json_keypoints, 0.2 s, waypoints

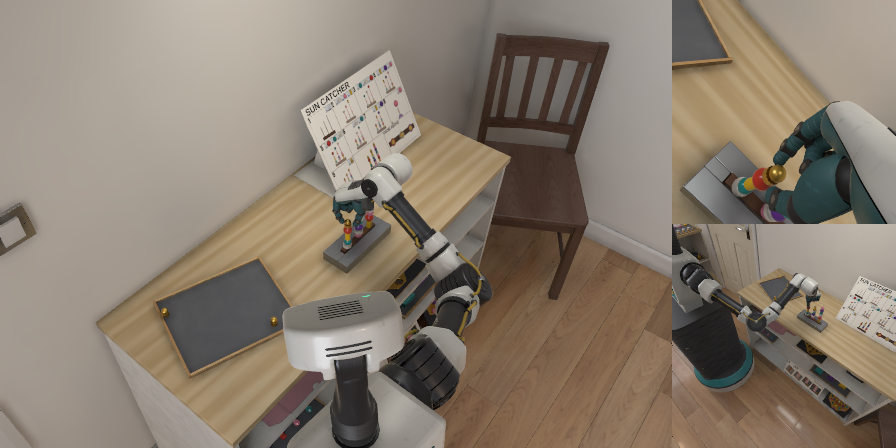R 517 -512 937, 0 -1 -100, 95 32 0, 10, tips 12 29 125, 19 63 126, 6 44 70, -10 40 62, -21 40 57. Base. Camera -227 303 2063, 48 -50 -72, -72 -70 0
{"arm": {"points": [517.1, -510.8, 1056.8, 502.6, -516.3, 936.8, 531.4, -506.7, 936.7], "thumb": [12.5, 28.5, 124.7], "index": [18.6, 63.4, 125.6], "middle": [6.4, 44.3, 70.5], "ring": [-9.7, 40.4, 62.2], "little": [-21.0, 39.7, 56.6]}, "base": [0.0, 0.0, 0.000]}

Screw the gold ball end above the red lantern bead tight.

{"arm": {"points": [517.2, -510.5, 1056.7, 507.0, -514.6, 936.8, 527.2, -507.8, 936.7], "thumb": [1.3, 35.7, 124.6], "index": [28.3, 56.7, 125.6], "middle": [6.4, 44.2, 70.0], "ring": [-9.8, 40.9, 61.7], "little": [-20.6, 39.8, 56.7]}, "base": [0.1, 0.1, 0.000]}
